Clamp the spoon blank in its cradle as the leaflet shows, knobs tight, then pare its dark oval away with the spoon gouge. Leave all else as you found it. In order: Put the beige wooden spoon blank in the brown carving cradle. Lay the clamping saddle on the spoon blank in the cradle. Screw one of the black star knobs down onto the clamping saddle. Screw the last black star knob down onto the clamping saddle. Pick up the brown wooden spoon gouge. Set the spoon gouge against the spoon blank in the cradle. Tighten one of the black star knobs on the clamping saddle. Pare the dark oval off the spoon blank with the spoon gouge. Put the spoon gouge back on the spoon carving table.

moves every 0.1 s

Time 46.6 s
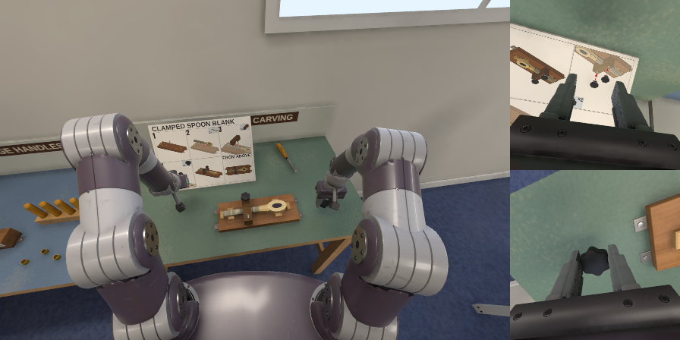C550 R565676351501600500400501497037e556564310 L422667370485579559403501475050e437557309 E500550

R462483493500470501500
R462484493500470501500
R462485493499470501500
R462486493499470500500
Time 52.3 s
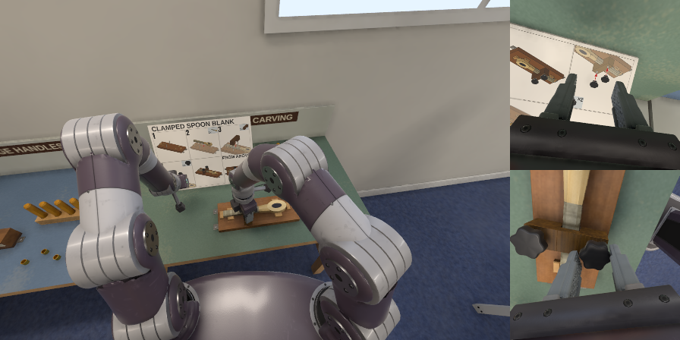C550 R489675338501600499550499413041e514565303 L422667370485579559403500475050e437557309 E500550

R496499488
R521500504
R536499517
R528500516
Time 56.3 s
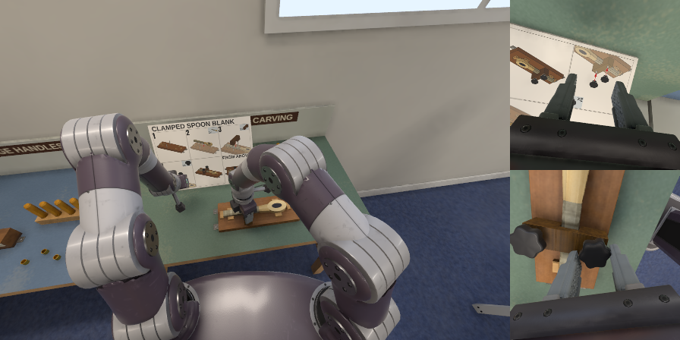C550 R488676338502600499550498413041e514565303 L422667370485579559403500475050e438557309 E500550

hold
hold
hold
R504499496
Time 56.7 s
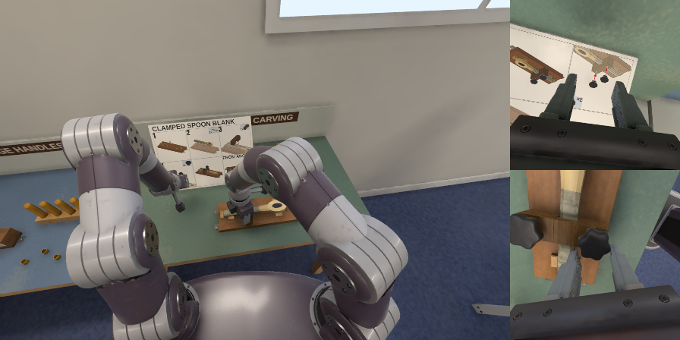C550 R488676338501600499549499413041e512565303 L422667370485579559403500475050e438557309 E500550

R508499494
R523499504
R535499517
R528499516
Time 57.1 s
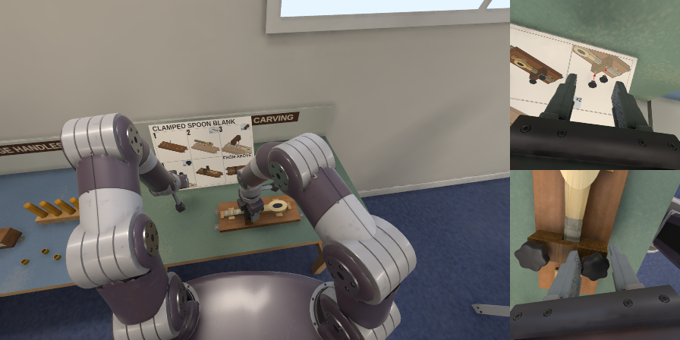C550 R497676341501600499550499413041e518564304 L422667370485579559403500475050e438557309 E500550

R507499509
R480499494
R465500480
R475500481
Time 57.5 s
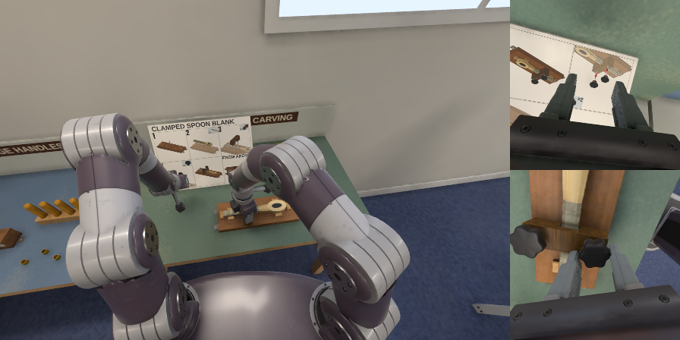C550 R488676338501600499550499413041e514565303 L422667370485579559403500475050e438557309 E500550

R497499489
R522499505
R536499518
R528499516
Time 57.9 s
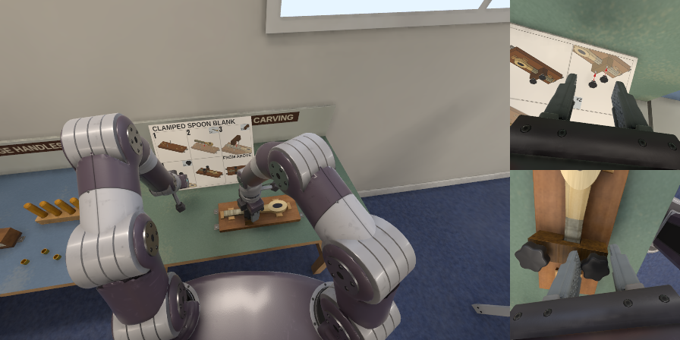C550 R497676341501600499550499413041e518564304 L422667370485579559403500475050e438557309 E500550

R506500508
R480499494
R466500481
R476499481
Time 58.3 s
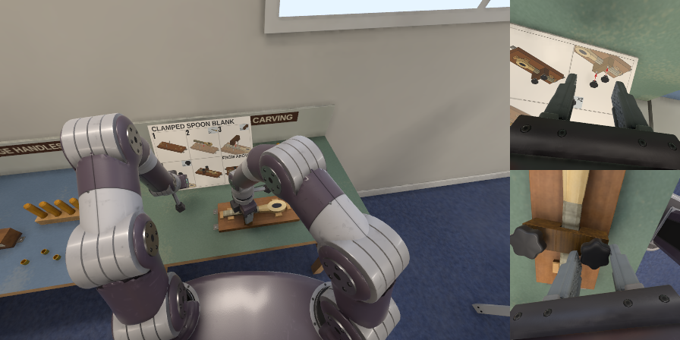C550 R489676338502600499550499413041e514565303 L422667370485579559403500475050e438557309 E500550

R497499489
R522499504
R536499517
R528500517
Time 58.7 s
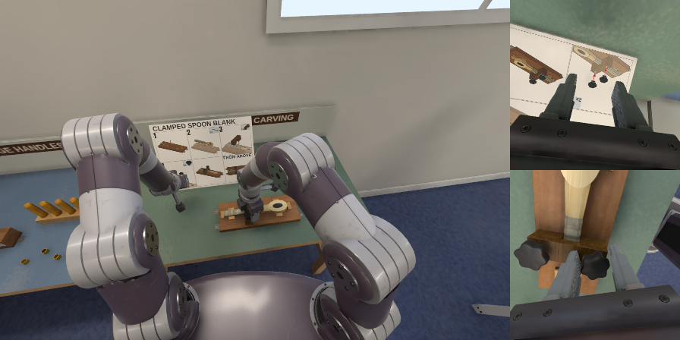C550 R497676341501600499550499413041e518564304 L422667370485579559403500475050e438557309 E500550

R508500509
R481499494
R465500480
R475499481
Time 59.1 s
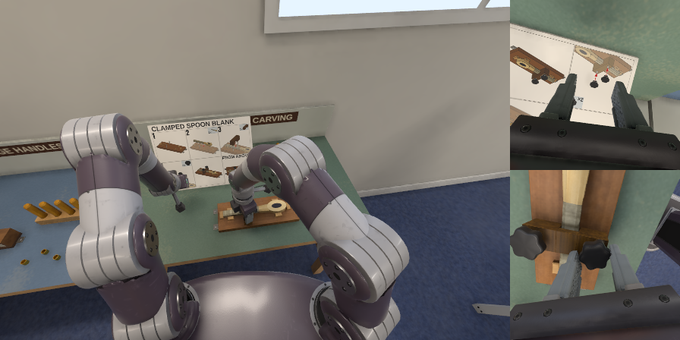C550 R489676338502600499550499413041e513565303 L422667370485579559403500475050e437557309 E500550

R495499488
R514499500
R522499509
R517500508
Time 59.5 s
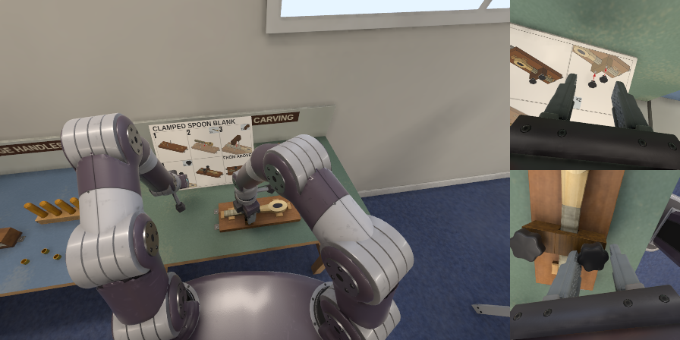C550 R494676339501600499550499413041e516564303 L422667370485579559403500475050e438557309 E500550

R506500503
hold
R499499499500500499460
R500499499500500500500
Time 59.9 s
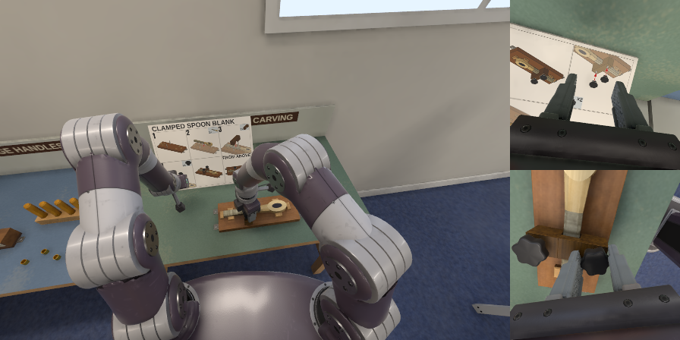C550 R493676340501600499550499413037e515565304 L422667370485579559403500475050e438557309 E500550

hold
hold
R501500498500501500500
R501500498500505500500
R501500498500513500500
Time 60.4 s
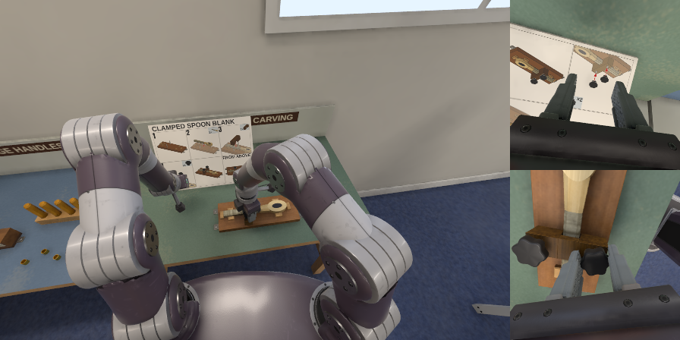C550 R493676340501600499548499412037e515565304 L422667370485579559403500475050e438557309 E500550

R501500498500530500500
R500500498500547500500
R500500498501555499500
R500499499501556499500
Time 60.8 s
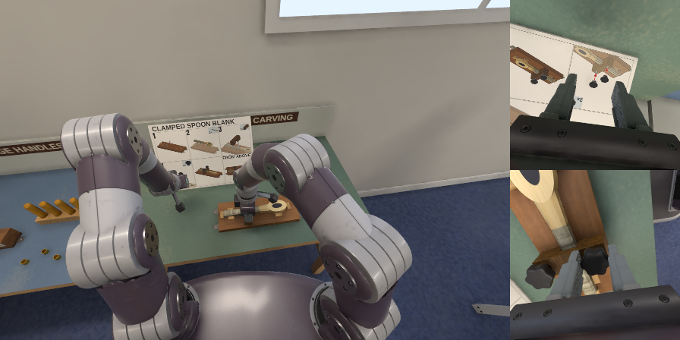C550 R493676339501600499491499400037e515565304 L422667370485579559403500475050e438557309 E500550

R500499499501557500500
R500499500501556500500
R500499500501556500500
R501499500501553499500
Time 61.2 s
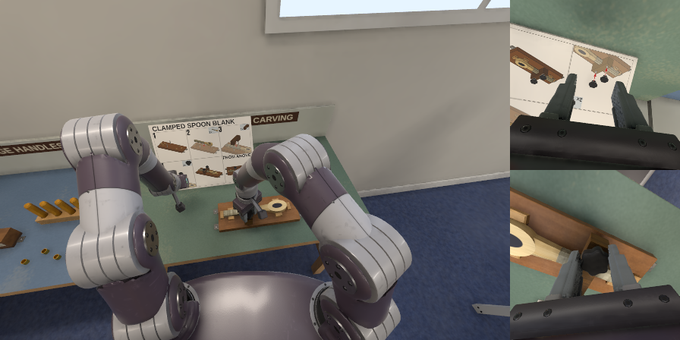C550 R493676339501600499421500439037e515565304 L422667370485579559403500475050e438557309 E500550

R501499500501533499500
R502499500501513499500
hold
hold
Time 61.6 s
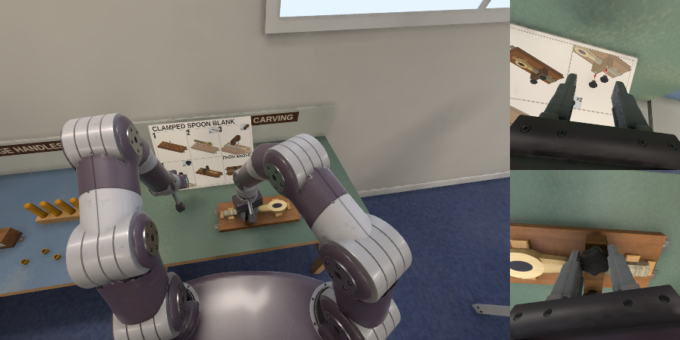C550 R493676339501600498407500462036e516565304 L422667370485579559403500475050e438557309 E500550

R502499500501524499500
R502499500501544499500
R502499500501551499500
R502499500501552499500
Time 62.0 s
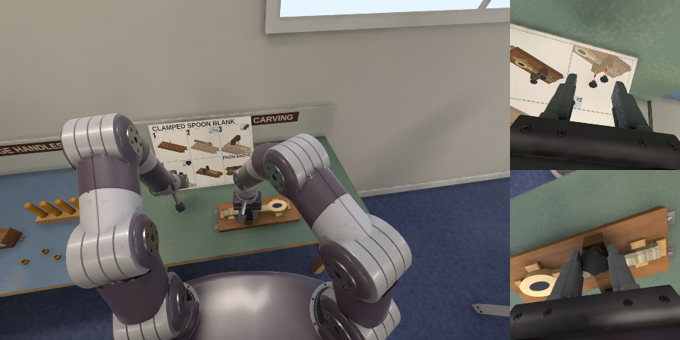C550 R493676339501600498400501509036e516565304 L422667370485579559403500475050e438557309 E500550

R503499500501553499500e501503497 Le500500501
R503499500501553499500
R503499499501553499500
R502499498500548499500
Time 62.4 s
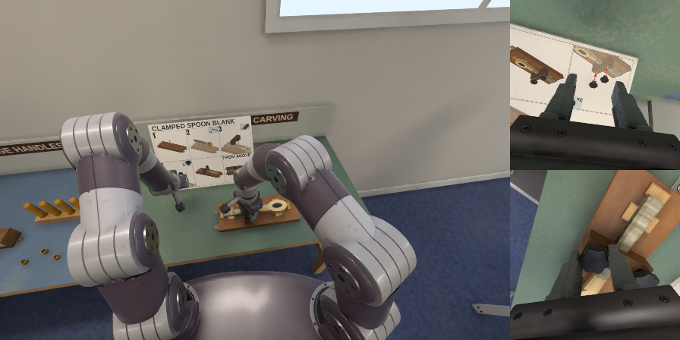C550 R493675340500600499434501575037e516565303 L422667370485579559403500475050e438557309 E500550

R502499498500531499500
R502499498500513499500
hold
hold
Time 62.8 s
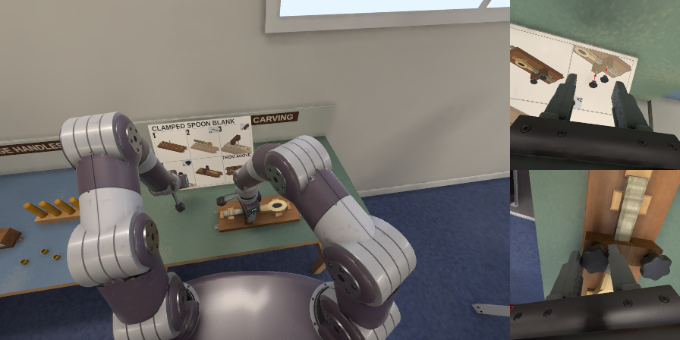C550 R493675339501600499455501589037e516565303 L422667370485579559403500475050e438557309 E500550

R502499498500502500513
hold
hold
hold
